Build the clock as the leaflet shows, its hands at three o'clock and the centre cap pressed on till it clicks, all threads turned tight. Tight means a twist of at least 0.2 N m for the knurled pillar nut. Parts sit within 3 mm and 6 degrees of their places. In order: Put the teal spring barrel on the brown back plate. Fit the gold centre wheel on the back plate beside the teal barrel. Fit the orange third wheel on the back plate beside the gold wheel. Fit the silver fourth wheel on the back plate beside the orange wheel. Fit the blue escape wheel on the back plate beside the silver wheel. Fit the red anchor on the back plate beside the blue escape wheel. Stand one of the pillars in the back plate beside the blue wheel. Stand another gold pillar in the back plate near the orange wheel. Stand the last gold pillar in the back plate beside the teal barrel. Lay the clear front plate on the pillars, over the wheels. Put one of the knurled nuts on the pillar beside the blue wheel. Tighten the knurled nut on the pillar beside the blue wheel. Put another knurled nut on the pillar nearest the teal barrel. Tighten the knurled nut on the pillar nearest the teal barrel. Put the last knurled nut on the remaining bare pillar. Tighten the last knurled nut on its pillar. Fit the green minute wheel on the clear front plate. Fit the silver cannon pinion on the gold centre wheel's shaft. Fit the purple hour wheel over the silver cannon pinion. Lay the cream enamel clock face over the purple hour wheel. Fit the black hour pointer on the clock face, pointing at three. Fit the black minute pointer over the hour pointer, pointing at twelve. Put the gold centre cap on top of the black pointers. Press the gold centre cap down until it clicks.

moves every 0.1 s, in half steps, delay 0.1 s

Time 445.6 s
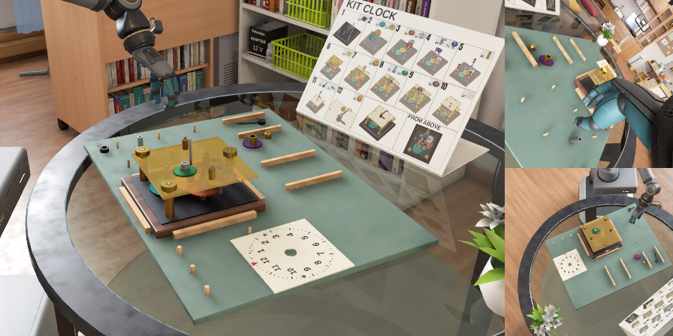C529 R449629552501600500568499426028t513519605i520559605m505560605e365556529

R455538473
R480528487500502502500
hold
hold
R500500498
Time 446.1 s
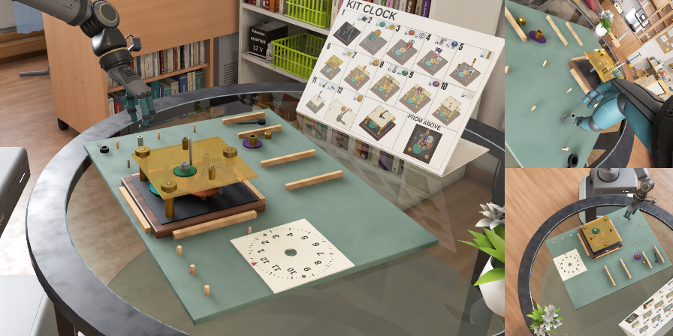C529 R441635548500600500567500426028t513519605i520559605m505560605e362555526

hold
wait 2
R500514500
R500530500
R500540500
R500540498
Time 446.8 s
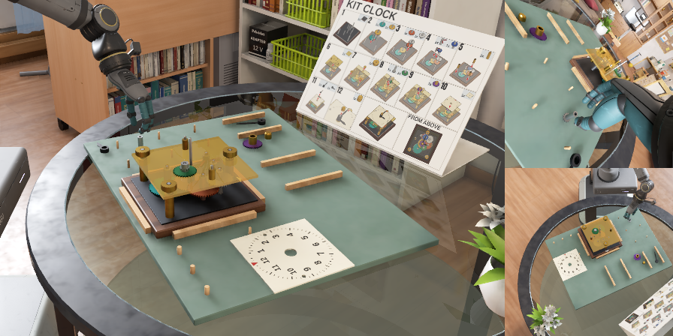C529 R441638548500600500567500425028t513519605i520559605m505560605e363555527

R500534500
R500530498
R500520500
hold
hold
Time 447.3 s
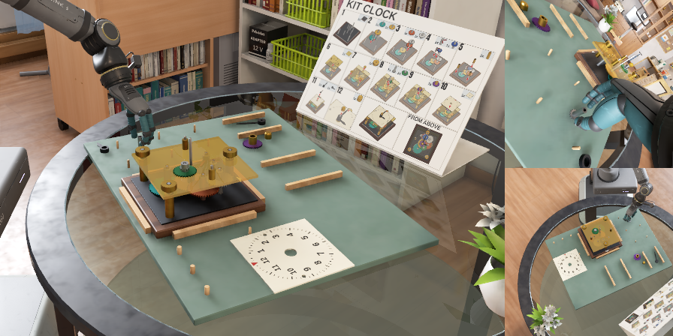C529 R441644548500600500567500425028t513519605i520559605m505560605e365556530

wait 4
Rt500506500i500495500m500495500
hold
Rt500506500i500495500m500495500
Rt500505500i500494500m500495500
Rt500505500i500495500m500495500
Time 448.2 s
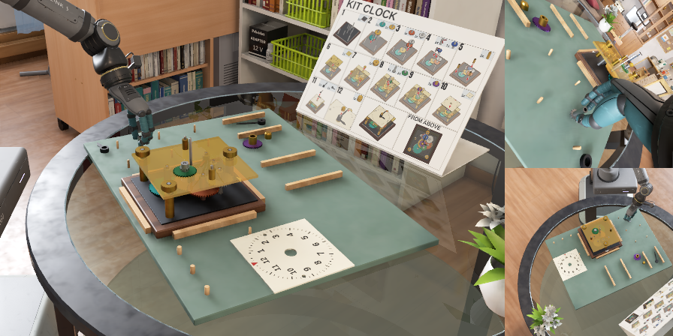C529 R441644548500600500567500425016t513525605i520553606m505554605e365556530

Rt500505500i500494500m500495500
Rt500505500i500494500m500495500
Rt500505500i500494500m500495500
Rt500501500i500499500m500495500
Rm500495499
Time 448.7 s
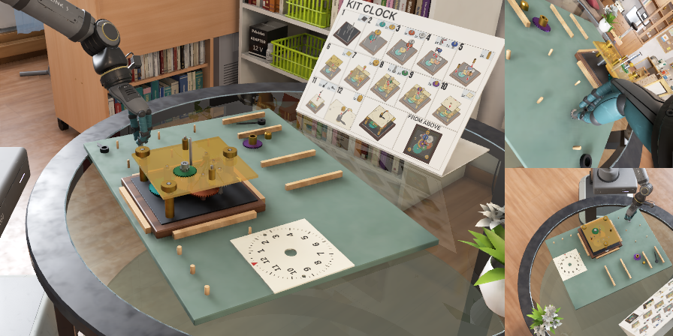C529 R441644548500600500567500425005t513530605i520547606m505546606e365556530

Rt500505498i499496498m500499499
Rt501510497i499493498m500499499
R500496498t500508498m500501500
R500488498t501507498i499495499m500499499
R500480498m500498499
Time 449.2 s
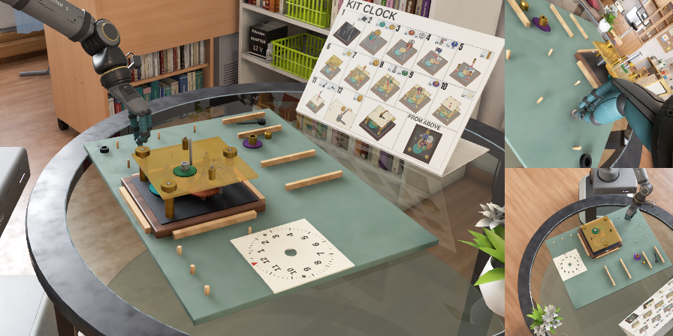C529 R441644548500600500567500425002t512531605i520546606m505546606e365556530

R502470500m500497498
R502462500
R502452500i499495498
R508444488t502506498
R521436468m500498499
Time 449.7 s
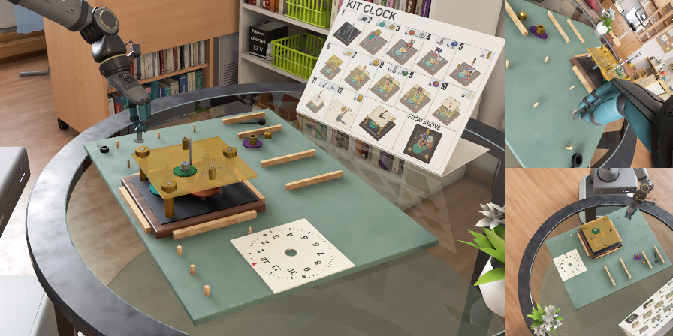C529 R441636548500600500567500425002t512531605i520546606m505546605e362555526

R539434443
R555436418
R566440400498500500500
R573440393t503507498
R573442391
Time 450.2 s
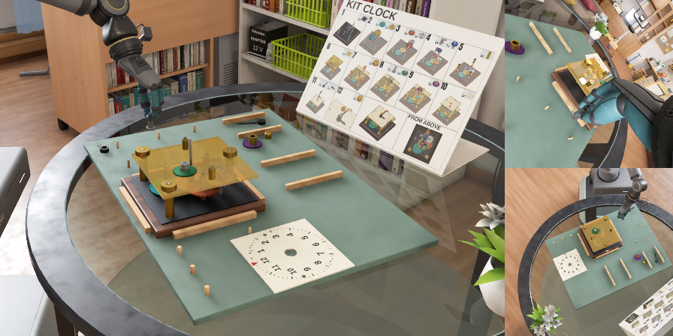C529 R452622532500600500567500426002t512531604i521546606m505546605e363554521

R575442390
R573444391t502508498
R573444391i498494498m500497499
R563458404
R551480427
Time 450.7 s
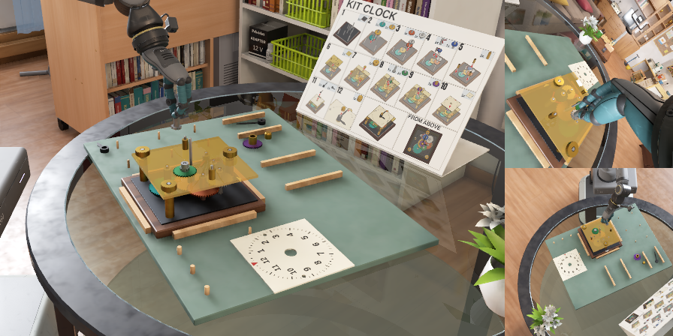C529 R468611509499600500567500425002t513531605i520546606m505546605e370556522

R531498454
R516504477
hold
hold
R500500498
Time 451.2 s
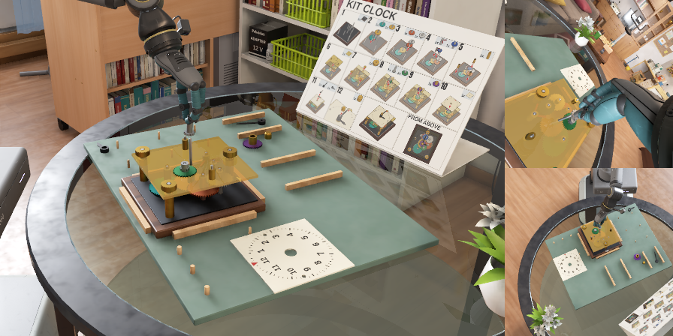C529 R472611504500600500567500426002t513531605i520546606m505546605e374558523

hold
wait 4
R500508502
R501518506
R501524506
R500528502
